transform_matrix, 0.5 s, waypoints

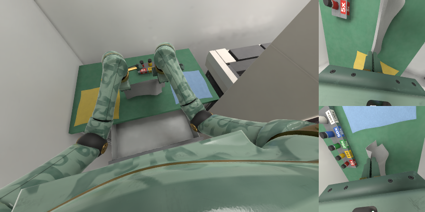R 540 -121 902, 37 0 -93, -93 0 -37, 2. L 538 62 900, 37 0 -93, -93 -1 -37, 2. Base. Camera 131 -16 1352, 46 -12 -88, -24 -97 0
right matrix: 0.001 -0.931 0.366 0.540 -1.000 -0.003 -0.004 -0.121 0.005 -0.366 -0.931 0.902; gripper: 0.002
left matrix: 0.008 -0.931 0.366 0.538 -1.000 -0.008 0.002 0.062 0.001 -0.366 -0.931 0.900; gripper: 0.002
base: 0.000 0.000 0.000

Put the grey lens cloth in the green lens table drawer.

right matrix: -0.009 -0.854 0.521 0.360 -1.000 0.006 -0.008 -0.100 0.004 -0.521 -0.854 0.890; gripper: 0.000
left matrix: 0.003 -0.854 0.521 0.359 -1.000 0.003 0.009 0.082 -0.009 -0.521 -0.854 0.887; gripper: 0.000
